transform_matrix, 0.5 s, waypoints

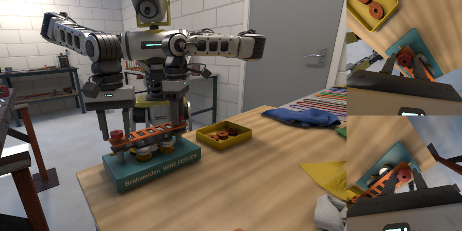R 545 -94 127, -1 0 -100, 7 -100 0, 44. L 449 69 127, 0 0 -100, 94 -35 0, 44. Base. Camera 1008 39 327, -95 3 -32, 5 100 -5
right matrix: 0.997 0.074 -0.005 0.545 0.074 -0.997 -0.003 -0.094 -0.006 0.003 -1.000 0.127; gripper: 0.044
left matrix: 0.351 0.936 0.002 0.449 0.936 -0.351 -0.004 0.069 -0.003 0.004 -1.000 0.127; gripper: 0.044
base: 0.000 0.000 0.000

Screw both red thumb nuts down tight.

right matrix: 0.330 0.944 0.001 0.545 0.944 -0.330 0.002 -0.094 0.003 0.000 -1.000 0.127
left matrix: -0.718 0.696 0.006 0.449 0.696 0.718 0.002 0.069 -0.003 0.005 -1.000 0.128
